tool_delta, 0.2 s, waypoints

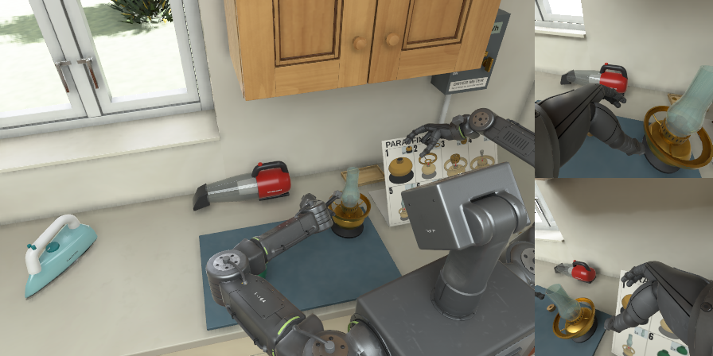R 422 724 1010, -68 71 -19, -26 1 97, 67, tips 12 0 104, 20 79 106, 5 79 105, -8 34 55, -18 33 50. L 126 854 897, 52 72 47, 66 2 -76, 72, tips 12 4 104, 20 -81 106, 5 -82 105, -8 -34 55, -18 -33 49. Base. Camera 1030, -3 63 77, 100 5 0

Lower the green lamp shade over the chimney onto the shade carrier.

R500500500500500500500t500500500i501501500m500501500r500500499l500500500 L433485448509501489501t500499500i500499500m500500500r500500500l500500499 B500500500
